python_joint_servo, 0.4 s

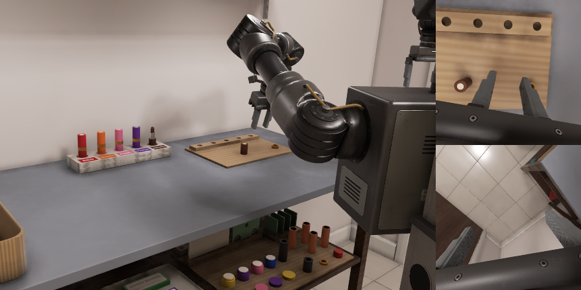R joints 141 16 -141 69 -84 55 122, 571 -312 263, 0 0 -100, 0 100 0, 110. L joints 117 14 -120 75 -71 14 -12, 677 205 95, 30 10 -95, 32 -95 0, 38. Torso joints 550. Base. Camera -761 623 460, 94 -18 -29, -17 -98 5
right.servo_j([2.455, 0.287, -2.463, 1.196, -1.466, 0.962, 2.133])
right.gripper.move(0.110)
left.servo_j([2.048, 0.244, -2.098, 1.302, -1.234, 0.237, -0.205])
left.gripper.move(0.038)
torso.move(0.550)
base.move(0.000, 0.000, 0.000)

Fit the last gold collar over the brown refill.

right.servo_j([2.455, 0.285, -2.462, 1.196, -1.466, 0.962, 2.134])
left.servo_j([1.986, 0.105, -2.080, 1.183, -1.244, 0.262, -0.168])
